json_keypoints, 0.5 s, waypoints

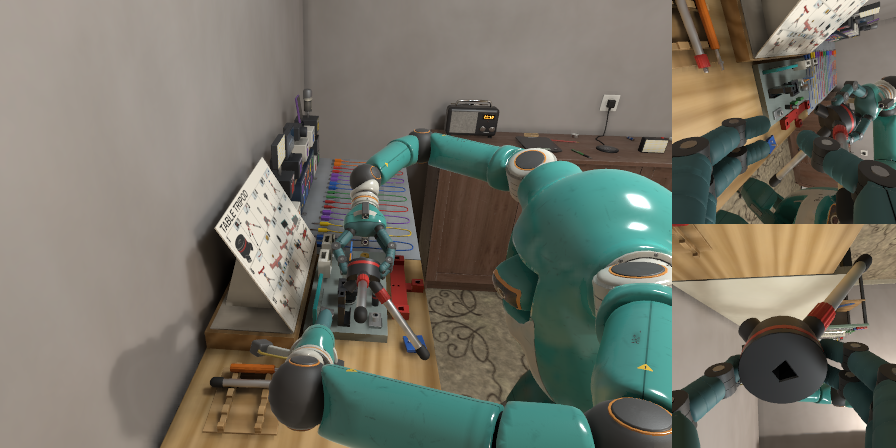R 448 8 254, -3 90 -43, -100 -3 1, 56, tips 0 -39 145, 12 35 146, -12 34 146. L 514 212 251, 2 -88 -48, -22 -47 85, 21, tips 0 19 145, 12 -19 146, -12 -19 146. Base. Camera 453 751 747, 6 -88 -47, -100 -8 1
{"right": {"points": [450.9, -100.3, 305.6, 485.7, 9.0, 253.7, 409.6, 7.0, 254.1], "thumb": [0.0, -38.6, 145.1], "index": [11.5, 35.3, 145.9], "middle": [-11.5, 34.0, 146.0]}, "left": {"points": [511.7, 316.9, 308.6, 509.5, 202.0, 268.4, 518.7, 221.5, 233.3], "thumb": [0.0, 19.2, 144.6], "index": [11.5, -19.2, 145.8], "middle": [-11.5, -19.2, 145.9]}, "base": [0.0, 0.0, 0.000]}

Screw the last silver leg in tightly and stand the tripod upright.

{"right": {"points": [450.5, -101.1, 306.2, 478.3, 8.0, 254.5, 416.5, 6.6, 255.2], "thumb": [0.0, -0.2, 132.4], "index": [11.5, 4.2, 136.4], "middle": [-11.5, 3.2, 136.4]}, "left": {"points": [564.1, 238.3, 294.9, 570.6, 151.3, 209.3, 576.4, 189.4, 183.6], "thumb": [0.0, 22.4, 145.0], "index": [11.5, -22.3, 146.6], "middle": [-11.5, -21.3, 146.4]}}
